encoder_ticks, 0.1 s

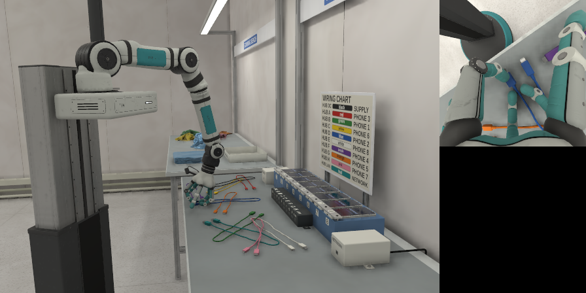R joints -60 82 81 21 35 16, 234 408 857, -31 -14 -94, 85 40 -34, 29, tips 0 -23 133, 109 -35 133, 13 18 132, -14 18 132, -113 -37 129. Torso joints 995. Base. Camera 787 -1092 1366, -28 95 -16, 96 28 -3
1363,2985,2969,2283,2445,2234,29,0,-23,133,109,-35,133,13,18,132,-14,18,132,-113,-37,129,995,0,0,2048

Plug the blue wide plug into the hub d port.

1363,2990,2965,2286,2448,2231,27,0,-20,133,112,-36,129,11,16,133,-12,17,133,-113,-37,129,994,0,0,2048
